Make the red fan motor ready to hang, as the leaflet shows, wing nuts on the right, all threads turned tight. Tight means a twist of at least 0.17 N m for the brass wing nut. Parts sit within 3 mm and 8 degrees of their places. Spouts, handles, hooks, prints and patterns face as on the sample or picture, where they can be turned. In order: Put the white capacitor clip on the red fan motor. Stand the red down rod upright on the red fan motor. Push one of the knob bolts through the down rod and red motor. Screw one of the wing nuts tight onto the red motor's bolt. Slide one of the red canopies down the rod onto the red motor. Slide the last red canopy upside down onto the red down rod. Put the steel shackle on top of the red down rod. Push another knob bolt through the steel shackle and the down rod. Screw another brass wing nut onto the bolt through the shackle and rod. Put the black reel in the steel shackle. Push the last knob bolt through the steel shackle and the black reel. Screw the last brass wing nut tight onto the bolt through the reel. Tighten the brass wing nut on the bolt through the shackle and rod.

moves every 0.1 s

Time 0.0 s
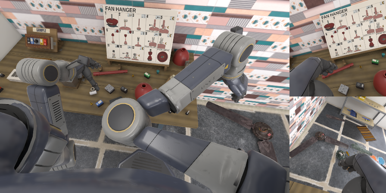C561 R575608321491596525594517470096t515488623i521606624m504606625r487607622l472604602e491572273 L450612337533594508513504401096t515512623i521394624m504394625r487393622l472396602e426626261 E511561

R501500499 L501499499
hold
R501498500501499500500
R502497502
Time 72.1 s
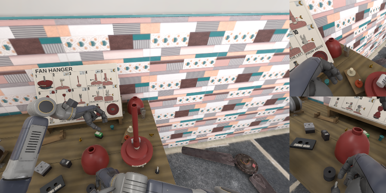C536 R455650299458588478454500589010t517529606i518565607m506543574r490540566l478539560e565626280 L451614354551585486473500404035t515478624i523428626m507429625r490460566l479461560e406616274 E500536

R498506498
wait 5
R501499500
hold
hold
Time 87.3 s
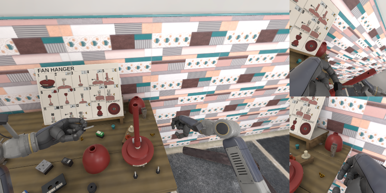C536 R536629354449586503473481594007t517531607i518563608m507543574r490540566l479539560e587626261 L450589324599514497500482402005t518468607i519440608m506455563r490458556l478459551e422634249 E500536

R500498497 B480493549
B479493551
B483494543
B490497526
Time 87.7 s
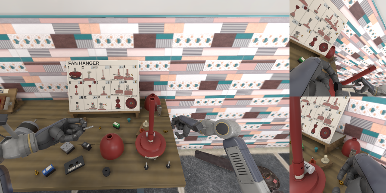C536 R536628355450586503472480594007t517531607i518563608m507543574r490540566l479539560e587627263 L450589324599514498500483402005t518468607i519440608m506455563r490458556l478459551e423634251 E500536

hold
hold
hold
hold
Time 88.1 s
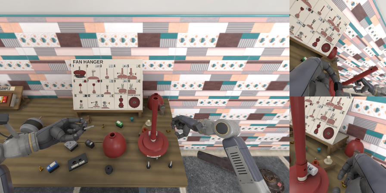C536 R536629354450586503473481594007t517531607i518563608m507543574r490540566l479539560e587626262 L450589324599514497500482402005t518468607i519440608m506455563r490458556l478459551e422634249 E500536

hold
hold
hold
hold
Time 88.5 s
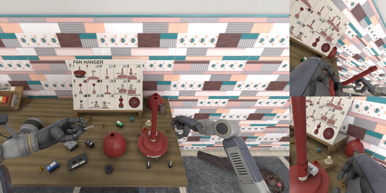C536 R536628354449586503473481594007t517531607i518563608m507543574r490540566l479539560e587627262 L450589324599514497500482402005t518468607i519440608m506455563r490458556l478459551e422634250 E500536

R499502504502499494500
R498506509504498488500 Lt503484492i503517489r500499499
R497510515506497482500
R497513520508496477500
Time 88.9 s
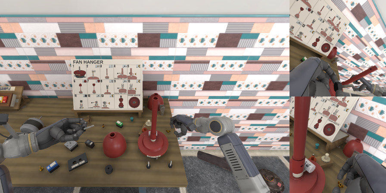C536 R536631357461592505468481593007t517531607i518563608m507543574r490540566l479539560e588624267 L450589324599514497500482402005t519468607i518440608m506455563r490458556l478459551e422634250 E500536

R496514522509496474500
R496515521509496474500
R496515521510496474500
R496515520509496475500e496488521
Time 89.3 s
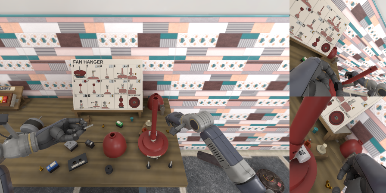C536 R535639369503598518454485587007t517531607i518563608m507543574r490540566l479539560e587619276 L450589324599514497500482402005t520468607i518441608m506455563r490457556l478459551e422634250 E500536

R497511516507497480500
R498508511506498486500
R499505505503499493500
R500501501501499498500
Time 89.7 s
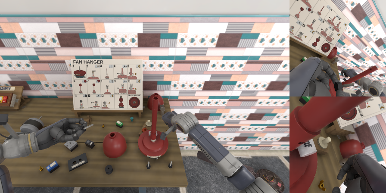C536 R535643375524594526448490585007t517531607i518563608m507543574r490540566l479539560e586616282 L450589324599514497500482402005t520468607i518441608m506455563r490457556l478459551e423634250 E500536

R501499499
hold
R501501499
R502507501500501500500
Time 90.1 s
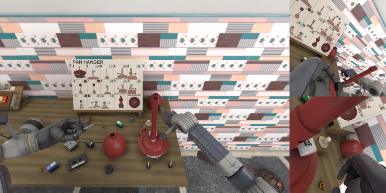C536 R535643375524593527447489584007t517531607i518563608m507543574r490540566l479539560e586616282 L450589324599514497500482402005t520468607i518441608m506455563r490457556l478459551e423634250 E500536

R504515503
R505522505500501500500 Lt500484491
R507526507500502500500
R506523506
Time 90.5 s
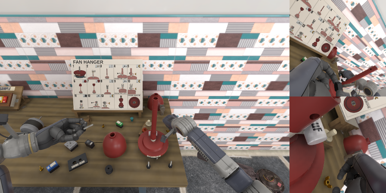C536 R538652378524594526449490585007t517531607i518563608m507543574r490540566l479539560e584618280 L450589324599514497500482402005t519468607i518441608m506455563r490457556l478459551e423634250 E500536

R505518504
R504513503
R503509502
R501504500
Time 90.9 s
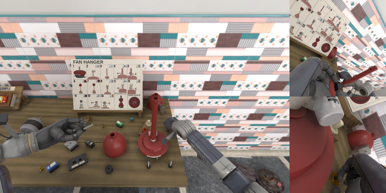C536 R539659379524593526449490586007t517531607i518563608m507543574r490540566l479539560e583619279 L450589324599514497500482402005t519468607i518441608m506455563r490457556l478459551e423634250 E500536

R500501499
hold
hold
Rt501505500i501494500
hold
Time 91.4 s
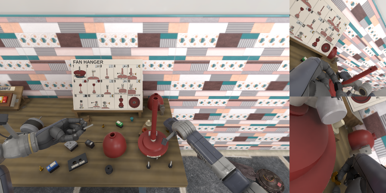C536 R539659379524593526449490586004t517533607i518560609m507543574r490540566l479539560e583619279 L450589324599514497500482402005t519468607i518441608m506455563r490457556l478459551e423634250 E500536

Rt500504500
Ri501494499
Ri500494499
Rt500501499
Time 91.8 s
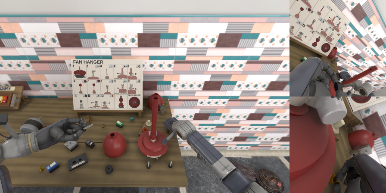C536 R539659379524593526449490586000t517536607i519553608m507543574r490540566l479539560e583619279 L450589324599514497500482402005t519468607i518441608m506455563r490457556l478459551e423634250 E500536

Rt500503500i500497500
Rt500501500i500499500
Rt501504497i501495497m500500499r500500499l500500499 Lt499484491i504517488
Rt501509493i502490493m500500497r500500497l500500497
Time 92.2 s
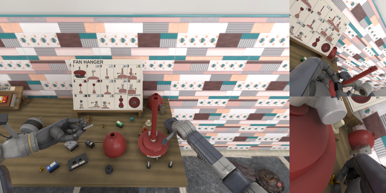C536 R539659379524593526449490586000t518537606i519552607m507543573r490540565l479539559e583619279 L450589324599514497500482402005t519468607i518440608m506455563r490457556l478459551e423634250 E500536

Rt502514490i503486490
Rt502513493i503488492m500500497r500500497
Rt502513493i502487492m500500497r500500497l501501498
Rm500500497l501501498
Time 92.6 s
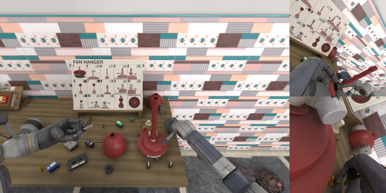C536 R539659379524593526449490586000t517539605i520550607m507543569r490540562l479540556e583619279 L450589324599514497500482402005t518468607i518440608m506455563r490457556l478459551e423634250 E500536

Rm500500497r500500497l501501498
Rt503514493m500500497r500501497l500500498
hold
R500497499i503487491m500500497r500501497l500500498 L503501500
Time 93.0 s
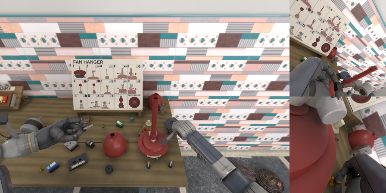C536 R539659379524593526449490586000t517539605i520550607m507543566r490541559l479540554e583619279 L450589324599514497500482402005t518468607i518440608m506455563r490457556l478459551e423634250 E500536

R500493499e504496503 L507505503499501502500
R501487499500500501500 L514511507498501504500
R501481498501500503500m500501498r500501499l500501498 L523517513496501506500
R501477496501500508500 L533522517495502507500
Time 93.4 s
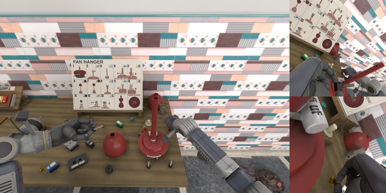C536 R539654379523594526449488585000t517539605i519550607m507544564r490541557l478541552e585618280 L456594328598519495499479402005t518468607i518440608m506455563r490457556l478459551e423634251 E500536

R501477492501500514500 L539525520494503509500
R501479488502500521500m500501499r499501499 L542528521494503510500
R502483486502500527500 L543529521494503510500
R502485486502500530500 L542530521494502509500
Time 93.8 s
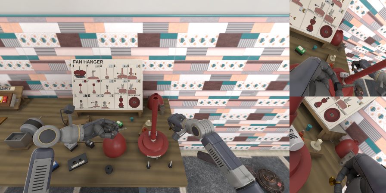C536 R538644374488595529457469585000t517539605i519550607m507545562r490542556l478541551e588622271 L476609338593533487498468405005t518468607i518440608m506455563r490457556l478459551e423633257 E500536

R501485487503500531500e500513470 L540533521495502508500
R500487486503500532500e495514471 L536534521496502508500
R498487486503500532500e488515473 L532534521496501507500
R496488486503501532500 L526531518497500504500
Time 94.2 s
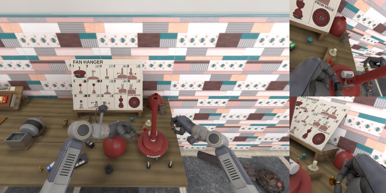C536 R537639369451580533475450583000t517539605i519550607m507545562r490542556l478541551e585629257 L490622346589542481498462407005t518468607i518440608m506455563r490457556l478459551e424631265 E500536

R494490485503500532500 L520526515498500503500e501496511
R492492484503500532500 L513519510
R490493483503500531500 L506511506
R487496481503500530500 L502505502
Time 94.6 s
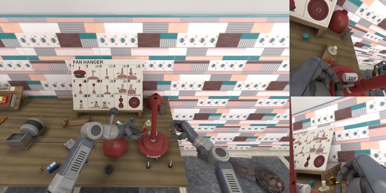C536 R532633362417542537506441580000t517539605i519550607m507545562r490542556l478541551e571636247 L497632351588544480499461408005t518468607i518440608m506455563r490457556l478459551e425630268 E500536

R483499481503500529500 L501501500
R481500483502500525500
R482501487501500518500
R484501491501499511500
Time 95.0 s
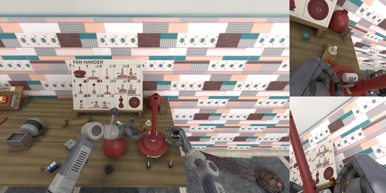C536 R524633356408512538526444579000t517539605i519550607m507545562r490542556l478541551e559638241 L497632351588543481499461408005t518468607i518440608m506455563r490457556l478459551e425630268 E500536

R488500495501499505500
R492499498
hold
R500499499500500500500
hold
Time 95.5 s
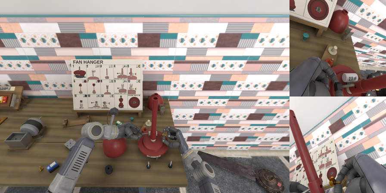C536 R521633355408509538527444578000t517539605i519550607m507545562r490542556l478541551e558639240 L497632351588543481499461408005t518468607i518440608m506455563r490457556l478459551e425630268 E500536

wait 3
L499500500
Ri503486490r500501500
hold
Rt504513494
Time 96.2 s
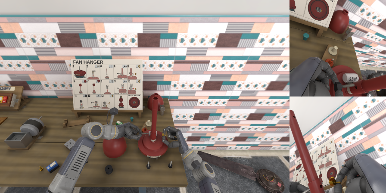C536 R521633355408509538527444578000t517539605i519550607m507545562r490543556l478541551e558639240 L497632352588543481499461408005t518468607i518440608m506455563r490457556l478459551e425630268 E500536

hold
L500499499500501501500
L502498498500504506500
L504497498500506511500
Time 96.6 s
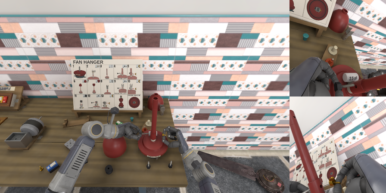C536 R521633355408509538527444578000t517538606i520550607m507545562r490543556l478541551e558639240 L497632351586547478498461408005t518468607i518440608m506455563r490457556l478459551e425629270 E500536

L503498499501504509500
L503499499
L502499499
hold
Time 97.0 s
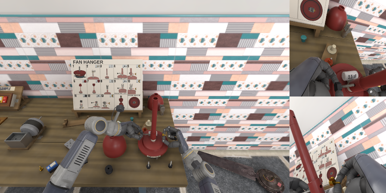C536 R521633355408509538527444578000t517538606i520550607m507545562r490543556l478541551e558639240 L498632351581554476498461408005t518468607i518440608m506455563r490457556l478459551e424627274 E500536

L501498499501500500500
hold
L501499498
L501500498
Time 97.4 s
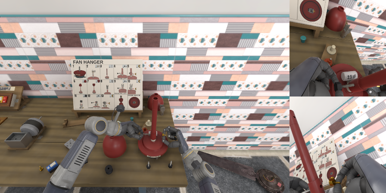C536 R521633355408509538527444578000t517538606i520550607m507545562r490543556l478541551e558639240 L499632351581554476498462408005t518468607i518440608m506455563r490457556l478459551e424627274 E500536

L501501498501500500500
L501501499
L501499500501500500500
hold
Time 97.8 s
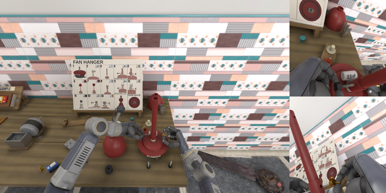C536 R521633355408509538527444578000t517538606i520550607m507545562r490543556l478541551e558639240 L499632351581554476498463407005t518468607i518440608m506455563r490457556l478459551e424627274 E500536

L501498500502500500500
L501499499
hold
hold
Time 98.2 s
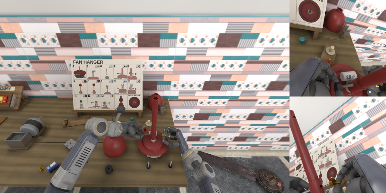C536 R521633355408509538527444578000t517538606i520550607m507545562r490543556l478541551e558639240 L499632351581554478498464407005t518468607i518440608m506455563r490457556l478459551e424627273 E500536

hold
L501499499502500500500
L503499499504500500500
L504500499506500500500
L504499499508500499500
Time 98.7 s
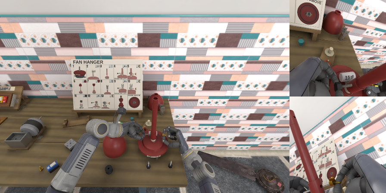C536 R521633355408509538527444578000t517538606i520550607m507545562r490543556l478541551e558639240 L500632351581556480498470405005t518468607i518440608m506455563r490457556l478459551e425628272 E500536

L502499499
hold
hold
L503499499502500500500
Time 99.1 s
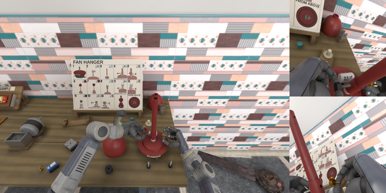C536 R521633355408509538527444578000t517538606i520550607m507545562r490543556l478541551e558639240 L501632351581556483498474404005t518468607i518440608m506455563r490457556l478459551e426629270 E500536

L505499499505500500500
L506499499511500500500
L506499499514500500500
L506499498504500500500
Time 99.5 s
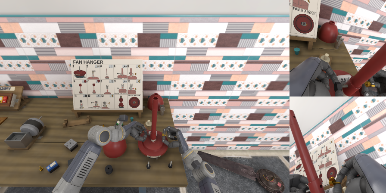C536 R521633355408509538527444578000t517538606i520550607m507545562r490543556l478541551e558639240 L503632352581558491498488401005t518468607i518440608m506455563r490457556l478459551e428632266 E500536

L506500499492500500500
L506500499484500500500e493487525
L506500499482499500500
L506500499497499500500
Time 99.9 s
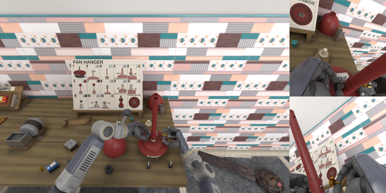C536 R521633355408509538527444578000t517538606i520550607m507545562r490543556l478541551e558639240 L506632351581555480498469405005t518468607i518440608m506455563r490457556l478459551e426628273 E500536

L506499498514499500500
L503498498514499500500
hold
hold
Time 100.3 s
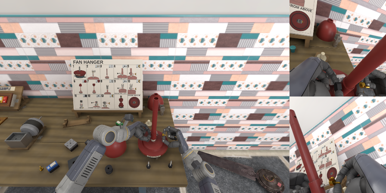C536 R521633355408509538527444578000t517538606i520550607m507545562r490543556l478541551e558639240 L508632351581557489499483402005t518468607i518440608m506455563r490457556l478459551e428631269 E500536

hold
hold
hold
hold
hold
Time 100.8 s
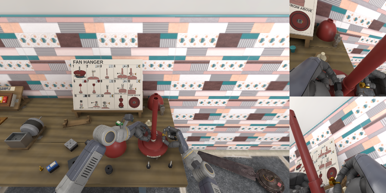C536 R521633355408509538527444578000t517538606i520550607m507545562r490543556l478541551e558639240 L508632351582557489499483402005t518468607i518440608m506455563r490457556l478459551e428631269 E500536

R492499500500499496500
R485499501500499493500
R488499500
R494500499
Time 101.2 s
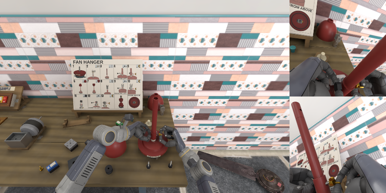C536 R517633356408515537522442579000t517538606i520550607m507545562r490543556l478541551e559638241 L508632351582557489499483402005t518468607i518440608m506455563r490457556l478459551e428631269 E500536

R498499500500500500500
R499499501
R499498499t504514493i503487490
hold
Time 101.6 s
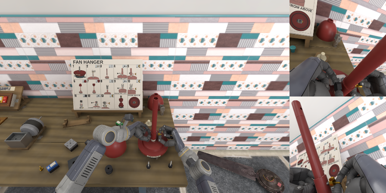C536 R516633356408515537522442579000t517538606i520550607m507545562r490543556l478541551e559638241 L508632351582557489499483402005t518468607i518440608m506455563r490457556l478459551e428631269 E500536

R499499497
R499500497
R500501499
R500501500
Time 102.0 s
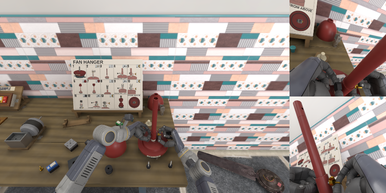C536 R516633355408515537522442579000t518538606i519550607m507545562r490543556l478541551e558638240 L508632351582557489499483402005t517468607i518440608m506455563r490457556l478459551e428631269 E500536

R500499501
hold
R499499499
hold
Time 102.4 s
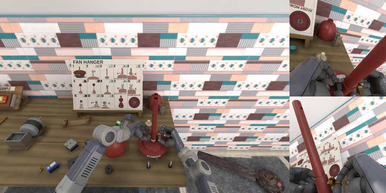C536 R516633356408515537522442579000t518538606i519550607m507545562r490543556l478541551e559638241 L508632351582557489499483402005t517468607i518440608m506455563r490457556l478459551e428631269 E500536

hold
hold
R500499499500501496500 L500500499
R499499499499503493500
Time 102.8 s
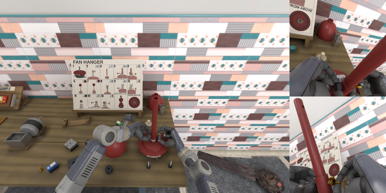C536 R515633356409519538521442579000t518538606i519550607m507545562r490543556l478541551e559638240 L508632351582557489499483402005t517468607i518440608m506455563r490457556l478459551e428631269 E500536

R498499499499502495500
R498500499 L500499499501500500500
R498501498494500500500 L500499499506500500500
R498501497488500500500 L500500499513500500500
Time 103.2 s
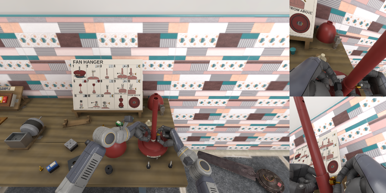C536 R515634355410524538520447582000t518538606i519550607m507545562r490543556l478541551e557639239 L507632351582558493499489401005t517468607i518440608m506455563r490457556l478459551e428631267 E500536

R498500496481499500500 L500499498521500500500
R499501496476499500500 L501499498526500500500
R499501496475500501500 L501499499527500500500e508509470
R500500497478501501500e511499506 L501499499524500500500
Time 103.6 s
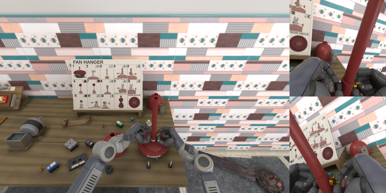C536 R515634354410534527520478595000t518538606i519550607m507545562r490543556l478541551e557639239 L507632352582556514499526404005t517468607i518440608m506455563r490457556l478459551e432636255 E500536

R500500497480500500500 L501500499521500500500
R500501497481500500500 L501500498520500499500
R500501497482500500500e509499513 L501500499519500500500
R500500497482500500500 L501500499518500500500
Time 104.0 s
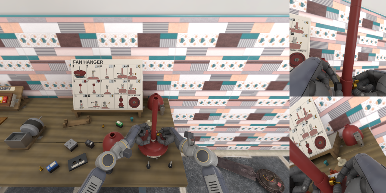C536 R515635353410539518520502598000t518538606i519550607m507545562r490543556l478541551e562638243 L508631353582550528499550414005t517468607i518440608m506455563r490457556l478459551e434637247 E500536

R500499497483500500500 L500500499518500500500
R501499497485501500500e509497515 L500500499517500500500
R501499497485501500500 L500499499516500500500
R501499497485500500500 L500499499516500500500
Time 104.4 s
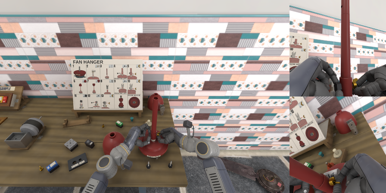C536 R515635351410543507521529593000t518538606i519550607m507545562r490543556l478541551e567637250 L508631353582540541499572431005t518468607i518440608m506455563r490457556l478459551e438638243 E500536

R502499497485500500500 L500499499517500500500
R501499498489500500500 L499499499513500500500
R501500499495500500500 L499499499507499500500
hold
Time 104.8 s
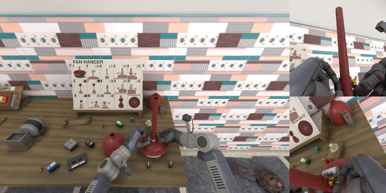C536 R515635351410543501521541589000t518538606i519550607m507545562r490543556l478541551e571635255 L508631353582533547500582443005t518468607i518440608m506455563r490457556l478459551e440638243 E500536

hold
hold
R502499499
R504499499
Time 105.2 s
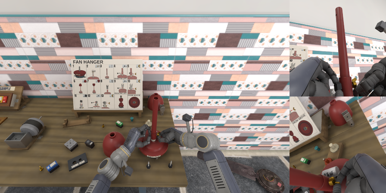C536 R515635350410543501521541589000t518538606i519550607m507545562r490543556l478541551e571635255 L508631353582533547500582443005t518468607i518440608m506455563r490457556l478459551e440638243 E500536

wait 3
Rt502507496i502493495
Rt500499500i500499500
Rt500498500i500501500 Lt500485492i504516489
Rt500498500i500502500
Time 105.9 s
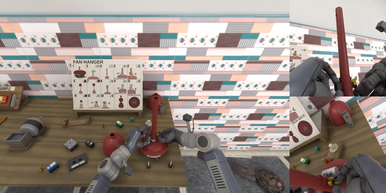C536 R516635350410543501521541589000t518536607i519551608m507545562r490543556l478541551e571635255 L508631353582533547500582443005t518468607i518440608m506455563r490457556l478459551e440638243 E500536

Rt500497500i500503500
Rt500493499i499511499m500499503r500499502l500499501
Ri498511500m500499506r500500504l501498505
Rt500498500i499508500r500499505l500499504
